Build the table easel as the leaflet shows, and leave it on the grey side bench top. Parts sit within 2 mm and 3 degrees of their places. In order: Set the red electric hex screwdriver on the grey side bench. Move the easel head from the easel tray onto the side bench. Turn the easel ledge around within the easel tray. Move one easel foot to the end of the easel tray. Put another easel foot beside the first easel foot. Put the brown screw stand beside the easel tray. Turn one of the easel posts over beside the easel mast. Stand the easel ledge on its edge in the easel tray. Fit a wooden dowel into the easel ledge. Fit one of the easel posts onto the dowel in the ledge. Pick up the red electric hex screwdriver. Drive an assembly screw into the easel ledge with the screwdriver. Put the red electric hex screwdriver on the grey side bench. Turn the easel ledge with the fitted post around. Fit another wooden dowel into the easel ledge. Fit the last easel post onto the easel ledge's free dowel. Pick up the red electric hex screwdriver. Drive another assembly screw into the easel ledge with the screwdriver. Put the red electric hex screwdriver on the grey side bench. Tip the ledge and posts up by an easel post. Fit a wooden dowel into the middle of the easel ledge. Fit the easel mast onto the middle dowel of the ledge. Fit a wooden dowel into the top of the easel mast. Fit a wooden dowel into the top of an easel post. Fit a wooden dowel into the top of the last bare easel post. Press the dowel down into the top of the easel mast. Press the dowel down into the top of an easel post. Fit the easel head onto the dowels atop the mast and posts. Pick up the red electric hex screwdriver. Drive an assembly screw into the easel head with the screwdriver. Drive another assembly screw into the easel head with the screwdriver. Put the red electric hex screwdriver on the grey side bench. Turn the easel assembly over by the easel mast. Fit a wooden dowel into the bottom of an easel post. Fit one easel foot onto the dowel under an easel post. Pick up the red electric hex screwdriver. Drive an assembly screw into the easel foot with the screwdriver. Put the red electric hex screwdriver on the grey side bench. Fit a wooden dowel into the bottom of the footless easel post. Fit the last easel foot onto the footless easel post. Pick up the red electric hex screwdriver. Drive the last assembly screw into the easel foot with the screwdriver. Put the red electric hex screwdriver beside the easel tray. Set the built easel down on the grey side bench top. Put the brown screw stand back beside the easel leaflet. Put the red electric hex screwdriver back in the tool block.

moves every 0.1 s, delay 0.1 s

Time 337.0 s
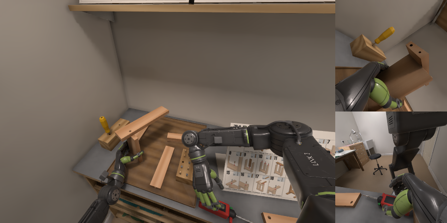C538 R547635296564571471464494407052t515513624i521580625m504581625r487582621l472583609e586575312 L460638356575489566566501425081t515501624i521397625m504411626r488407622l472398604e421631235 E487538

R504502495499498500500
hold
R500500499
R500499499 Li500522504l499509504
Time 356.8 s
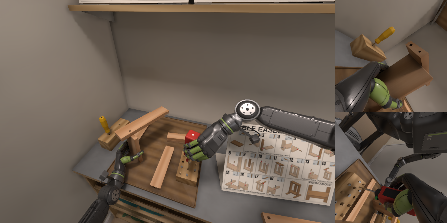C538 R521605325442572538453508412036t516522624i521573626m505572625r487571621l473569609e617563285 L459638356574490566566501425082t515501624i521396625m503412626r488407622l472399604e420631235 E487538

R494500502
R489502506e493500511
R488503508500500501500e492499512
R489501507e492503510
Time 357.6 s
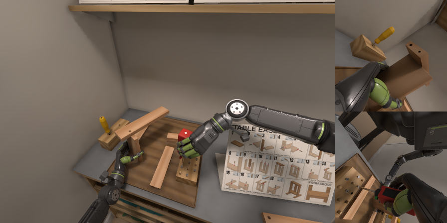C538 R516606330441572537453508412036t516522624i521573626m505572625r487571621l473569609e613564291 L459638356574490566566501425082t515501624i521397625m503411626r488407622l472399604e421631235 E487538

hold
hold
Lm502512498l498510504
hold
hold
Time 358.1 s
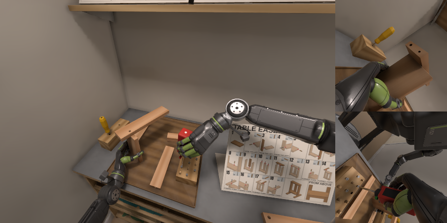C538 R516606330441572538453508412036t516522624i521573626m505572625r487571621l473569609e613564291 L459638356574490566566501425082t515501624i521397625m504411626r488407622l472399604e420631235 E487538

R500500499501500501500
R500501499
R500501499t499540484i500477494m500488496r501494499l499498500
R500500499500499500500
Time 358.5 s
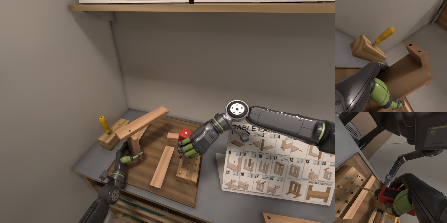C538 R516607330441571538453508412036t516522624i521573626m504572625r487571622l472569609e613564290 L459638356574490566566501425082t515501624i521397625m504411626r488407622l472399604e421631235 E487538

R500501499
R499501499
R499501498
R499501498
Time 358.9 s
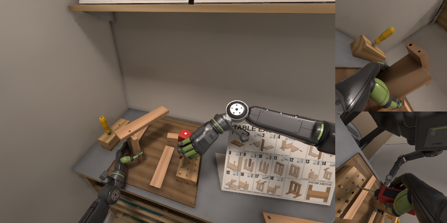C538 R516608330440571538454508412036t514522624i522573626m504572625r488571622l472570609e613564291 L459638356574490566566501425082t515501624i521397625m504411626r488407622l472399604e421631235 E487538

hold
hold
Ll500511505
hold
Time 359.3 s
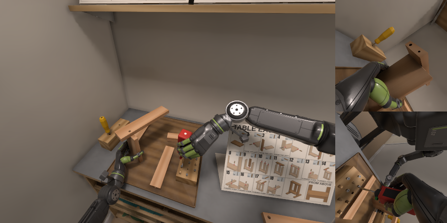C538 R516608330440571538454508412036t514522624i522573626m504572625r488571622l472570610e613564291 L459638356574490566566501425082t515501624i521397625m504411626r488407622l472399604e421631235 E487538

hold
R500496499 Lt498444491l499509504
R500492499500501500500t502540484i499479494r500493498l501497499
R499488499
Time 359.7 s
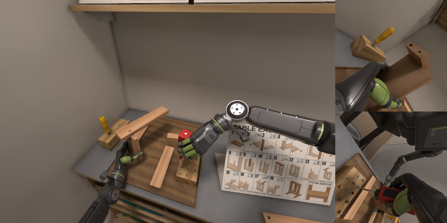C538 R516607330440571538453508412036t514522624i522573626m504572625r487571622l472569609e613564290 L459638356574490566566501425082t515501624i521397625m504411626r488407622l472399604e421631235 E487538

R499485499
R499484499
R499483499
R499483498
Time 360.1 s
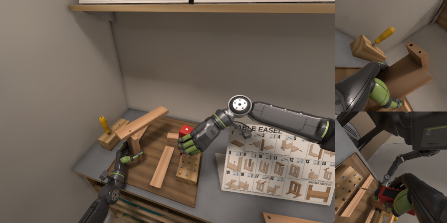C538 R516601330440571538453508412036t515522624i521573626m504572625r487570622l473569609e614563290 L459638356574490566566501425082t515501624i521397625m504411626r488407622l473399604e421631235 E487538

R499483499
R500487499
R499491499
R499494499
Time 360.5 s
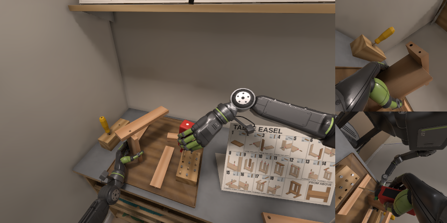C538 R516596330440571538453508412036t515522624i521573626m504572625r487570622l473569609e614561290 L459638356574490566566501425082t515501624i521397625m504411626r488407622l473399604e421631235 E487538

hold
hold
hold
hold
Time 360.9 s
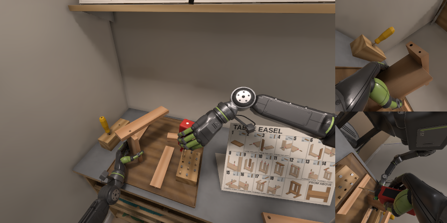C538 R516596330440571538453508412036t515522624i521573626m504572625r487570622l473569609e614561290 L459638356574490566566501425082t515501624i521397625m504411626r488407622l472399604e421631235 E487538

R503504495
R506510492
R508513491
R508512491
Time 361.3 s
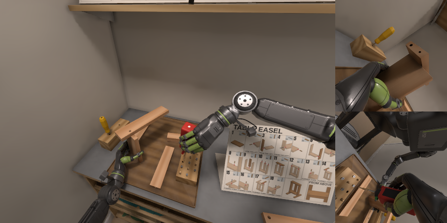C538 R518600328440571538453508412036t515522624i521573626m504572625r487570622l473569609e616562288 L459638356574490566566501425082t515501624i521397625m504411626r488407622l472399604e421631235 E487538

R507510492 Lt499444491m499512498
R505508493
R503504495
R502502497
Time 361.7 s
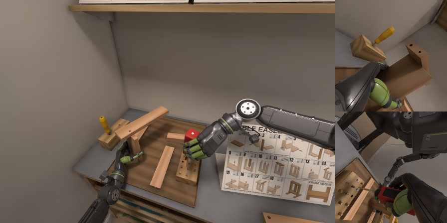C538 R521604325440571538453508412036t515522624i521573626m504572625r487570622l473569609e618563284 L459638356574490566566501425082t515501624i521396625m503411626r488407622l472399604e420631235 E487538

hold
hold
hold
hold
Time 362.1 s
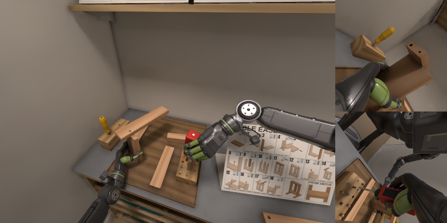C538 R521604325440571538453508412036t515522624i521573626m504572625r487570622l473569609e618563284 L459638356574490566566501425082t515501624i521396625m503411626r488407622l472399604e420631235 E487538

hold
hold
hold
hold
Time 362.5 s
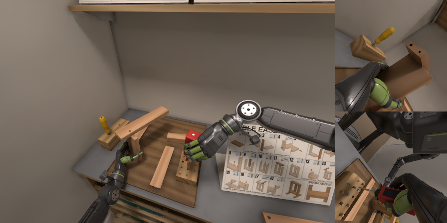C538 R521604325440571538453508412036t515522624i521573626m504572625r487570622l473569609e618563284 L459638356574490566566501425082t515501624i521396625m503411626r488407622l472399604e420631235 E487538

hold
hold
hold
hold
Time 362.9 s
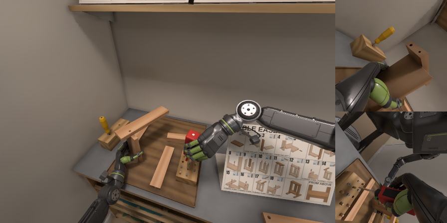C538 R521604325440571538453508412036t515522624i521573626m504572625r487570622l473569609e618563284 L459638356574490566566501425082t515501624i521396625m503411626r488407622l472399604e420631235 E487538

hold
hold
hold
hold
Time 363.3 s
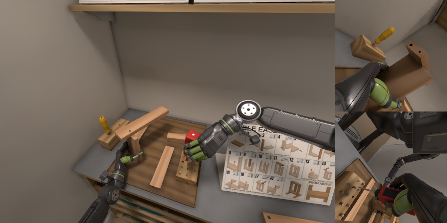C538 R521604325440571538453508412036t515522624i521573626m504572625r487570622l473569609e618563284 L459638356574490566566501425082t515501624i521396625m503411626r488407622l472399604e420631235 E487538

hold
Li499521504m502512498l498509504
hold
hold
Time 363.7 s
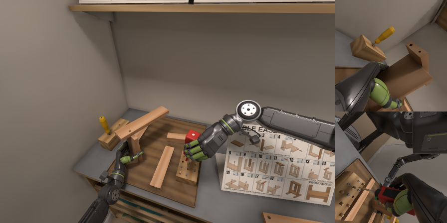C538 R521604325440571538453508412036t515522624i521573626m504572625r487570622l473569609e618563284 L459638356574490566566501425082t515501624i521396625m504411626r488407622l472399604e420631235 E487538

hold
R494500502500500499500e496497507
R489502506
R487502508499500499500
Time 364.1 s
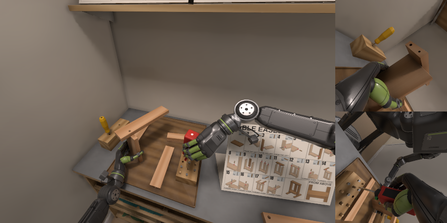C538 R519605327441571538453508412036t515522624i521573626m504572625r487570622l473569609e616562287 L459637356574490566566501425082t515501624i521396625m504411626r488407622l472399604e420631235 E487538

R487502507
R491501504
R495499502
hold
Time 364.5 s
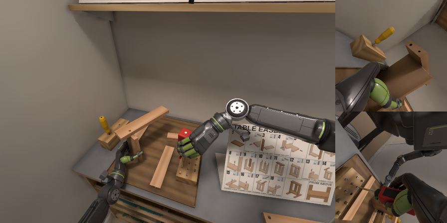C538 R515606329441572537453507412036t515522624i521573626m504572625r487570622l473569609e613563291 L459637356574490566566501425082t515501624i521396625m504411626r488407622l472399604e421631235 E487538

R499498499
hold
hold
hold
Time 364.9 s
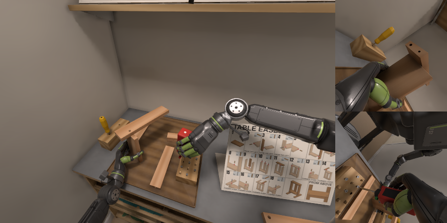C538 R515606330441572537453507412036t515522624i521573626m504572625r487570622l473569609e613563291 L459637356574490566566501425082t515501624i521396625m504411626r488407622l472399604e421631235 E487538

hold
R499498499
hold
hold
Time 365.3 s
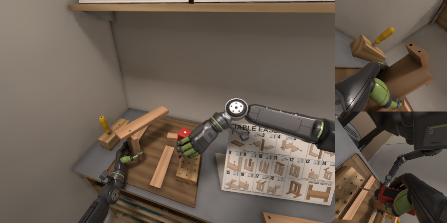C538 R515606330441572537453507412036t515522624i521573626m504572625r487570622l473569609e613563291 L459637356574490566566501425082t515501624i521396625m504411626r488407622l472399604e421631235 E487538

hold
hold
R500499499
R500500499500499499500
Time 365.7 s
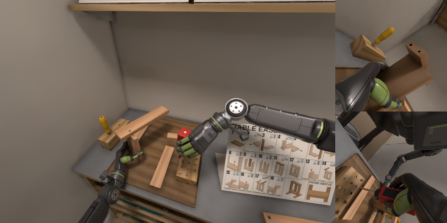C538 R515606330441572537453507412036t515522624i521573626m504572625r487570622l473569609e613563291 L459637356574490566566501425082t515501624i521396625m504411626r488407622l472399604e421631235 E487538

R499501499
R499501499t502540484i500478494m500488496l499498500
R499501498
R500501498
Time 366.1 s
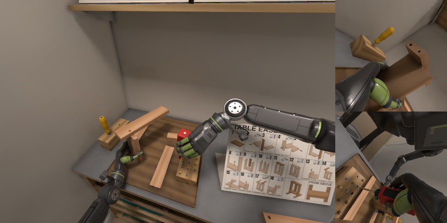C538 R515607330442572537454508411036t515522624i522573626m504572625r487570622l472569609e612564292 L459637356574490566566501425082t515501624i521396625m504411626r488407622l472399604e421631235 E487538

R500501498
R499502499
R499502499
hold
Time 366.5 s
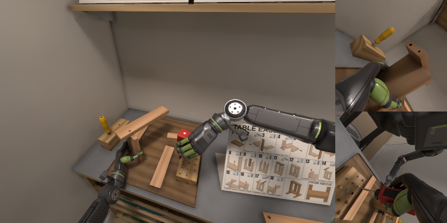C538 R515608330441572537454508412036t515521624i522573626m504572625r487570622l472569609e612564292 L459637356575490566566501425082t515501624i520396625m504411626r488407622l472399604e421631236 E487538

hold
R500497498500501499500
R500492498
R499488499
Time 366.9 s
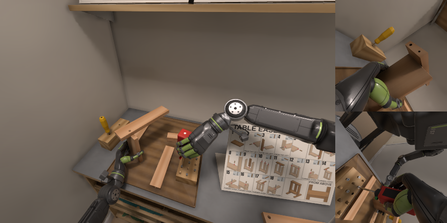C538 R516607330442573537454508412036t516522624i522573626m504572625r487570622l472569609e613563292 L459637356575490566566501425082t515501624i520396625m504411626r488407622l472399604e421631235 E487538

R499486499
R499484498 Li501521504m499512498l500509504
R499483498l501498500
R499483499
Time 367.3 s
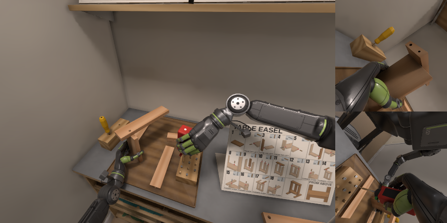C538 R515601329442573537453508412036t516522624i522573626m504572625r487570622l472569609e613562292 L459637356574490566566501425082t515501624i521397625m503411626r488407622l472399604e421631235 E487538

R499484499
R499487499
R499490499500500501500
hold
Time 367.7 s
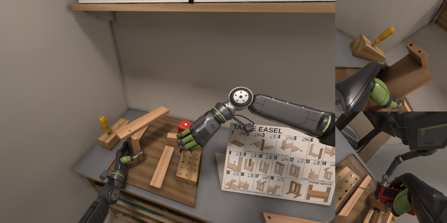C538 R515596329442573537453508412036t516522624i522573626m504572625r487570622l473569609e613561292 L459637356575490566566501425082t515501624i521397625m503411626r488407622l473399604e421631235 E487538

hold
hold
hold
hold
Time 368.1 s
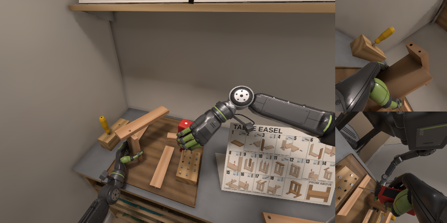C538 R515596330442572537453508412036t516522624i522573626m504572625r487570622l473569609e613561292 L459637356574490566566501425082t515501624i521397625m503411626r488407622l473399604e421631235 E487538

R499505498
R499511498 Li500521504m501512498l498509504
R500514498
R500513499
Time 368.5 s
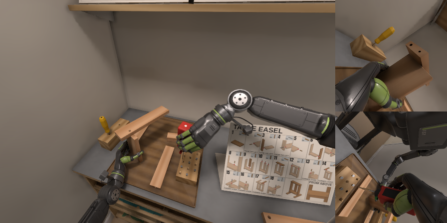C538 R515600329442572537453508412036t516522624i522573626m504572625r487570622l473569609e613562291 L459637356574490566566501425082t515501624i521397625m503411626r488407622l472399604e421631235 E487538

R500513499e500500500
R499511499501500500500
R499507499
R500505498
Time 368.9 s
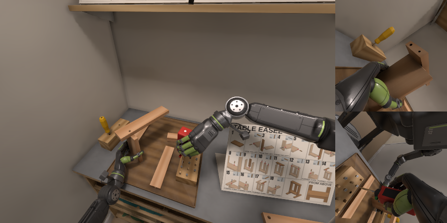C538 R515606330442572537453508412036t516522624i522573626m504572625r487570622l473569609e613563291 L459638356574490566566501425082t515501624i521397625m503411626r488407622l472399604e421631235 E487538

hold
hold
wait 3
R499499499
R499500499500500501500
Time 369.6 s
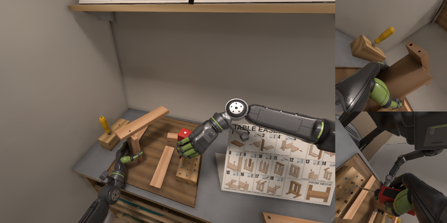C538 R515607330442572538453508412036t516522624i522573626m504572625r487570622l473569609e613563291 L459638356574490566566501425082t515501624i521397625m503411626r488407622l472399604e420631235 E487538

hold
R500500499
R500500498
R500500498
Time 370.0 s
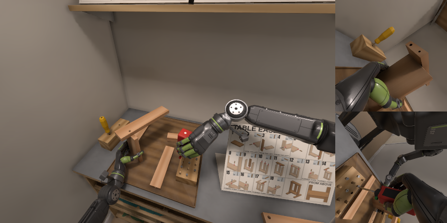C538 R515607330441572537453508412036t516522624i522573626m504572625r487570622l473569609e613564291 L459638356574490566566501425082t515501624i521397625m503411626r488407622l472399604e420631235 E487538

R499500498t501540484i498477493
R499500499
R499501499
R500498499 L499499499500500500500
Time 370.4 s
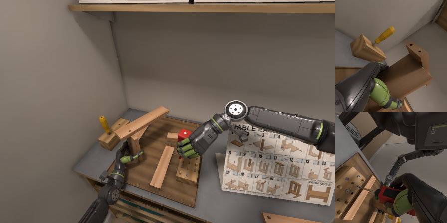C538 R515608330441571538453508412036t515522624i521573626m504572625r487570621l472569609e613564291 L459638356574490566566501425082t515501624i521397625m503411626r488407622l472399604e420631235 E487538

hold
R499498499
hold
hold
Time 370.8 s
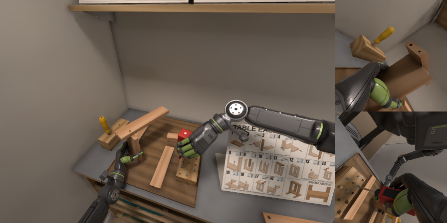C538 R515608330441572537453508412036t515522624i521573626m504572625r487570621l472569609e613564291 L459638356575491566566501425082t515501624i521397625m503411626r488407622l472399604e420631235 E487538

R499498498
hold
hold
hold
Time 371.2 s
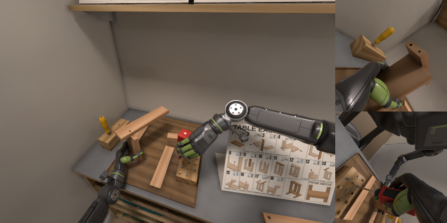C538 R515608330441572537453508412036t515522624i521573626m504572625r487570621l472569609e613564291 L459638356575490566566501425082t515501624i521397625m503411626r488407622l472399604e421631235 E487538

hold
hold
hold
hold
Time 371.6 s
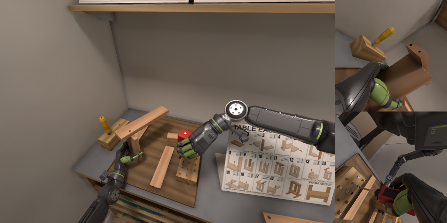C538 R515608330441572537453508412036t515522624i521573626m504572625r487570621l472569609e613564291 L459638356575490566566501425082t515501624i521397625m503411626r488407622l472399604e420631235 E487538

hold
hold
hold
Li500521504m502512498
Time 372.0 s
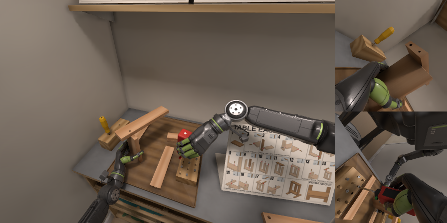C538 R515608330441572537453508412036t515522624i521573626m504572625r487570621l472569609e613564291 L459638356575490566566501425082t515501624i521397625m503411626r488407622l472399604e420631235 E487538

hold
hold
hold
hold
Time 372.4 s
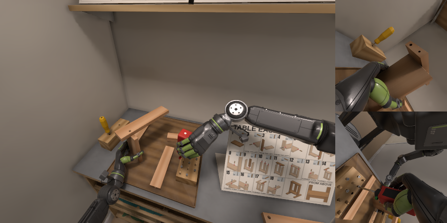C538 R515608330441572537453508412036t515522624i521573626m504572625r487570621l472569609e613564291 L459638356575491566566501425082t515501624i521397625m504411626r488407622l472399604e420631235 E487538

hold
hold
hold
hold
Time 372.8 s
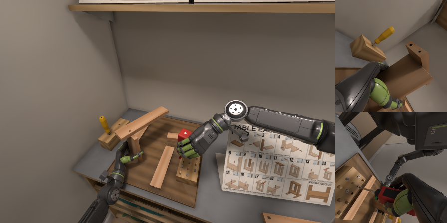C538 R515608330441572537453508412036t515522624i521573626m504572625r487570621l472569609e613564291 L459638356575490566566501425082t515501624i521397625m505411626r488407622l472399604e420631235 E487538

hold
hold
Rt500540484l500498500
hold
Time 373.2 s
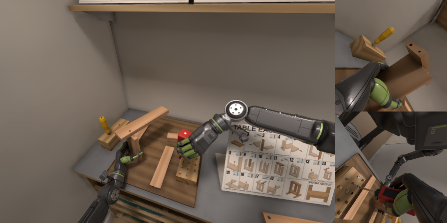C538 R515608330441572537453508412036t515522624i521573626m504572625r487570621l472569609e613564291 L459638356575491566566501425082t515501624i521397625m505411626r488407622l472399604e420631235 E487538

hold
hold
hold
hold
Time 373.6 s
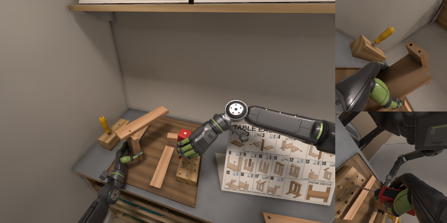C538 R515608330441572537453508412036t515522624i521573626m504572625r487570621l472569609e613564291 L459638356575491566566501425082t515501624i521397625m505411626r488407622l472399604e420631235 E487538

hold
Lm500512498l500509504
hold
hold
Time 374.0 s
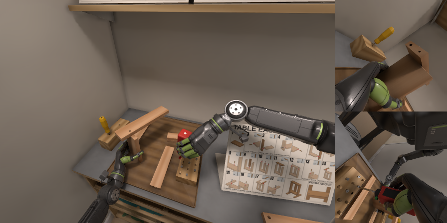C538 R515608330441572537453508412036t515522624i521573626m504572625r487570621l472569609e613564291 L459638356575490566566501425082t515501624i521397625m505411626r488407622l472399604e420631235 E487538

hold
hold
hold
hold
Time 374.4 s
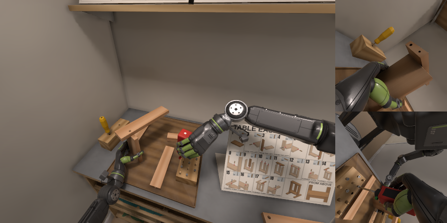C538 R515608330441572537453508412036t515522624i521573626m504572625r487570621l472569609e613564291 L459638356575490566566501425082t515501624i521397625m504411626r488407622l472399604e420631235 E487538

hold
hold
hold
hold
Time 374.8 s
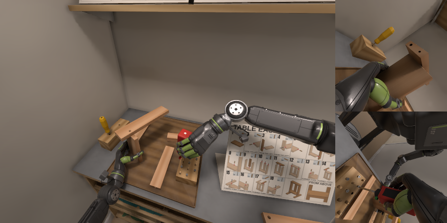C538 R515608330441572537453508412036t515522624i521573626m504572625r487570621l472569609e613564291 L459638356575490566566501425082t515501624i521397625m504411626r488407622l472399604e420631235 E487538

hold
hold
hold
hold
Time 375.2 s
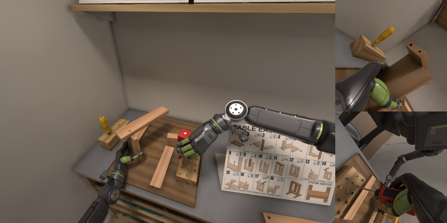C538 R515608330441572537453508412036t515522624i521573626m504572625r487570621l472569609e613564291 L459638356575490566566501425082t515501624i521397625m504411626r488407622l472399604e420631235 E487538

hold
hold
hold
hold
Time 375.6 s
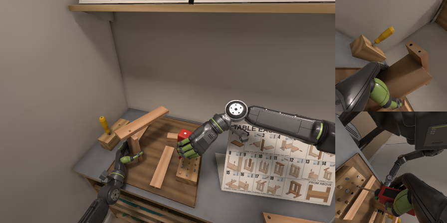C538 R515608330441572537453508412036t515522624i521573626m504572625r487570621l472569609e613564291 L459638356575490566566501425082t515501624i521397625m504411626r488407622l472399604e420631235 E487538

hold
hold
hold
R499496499
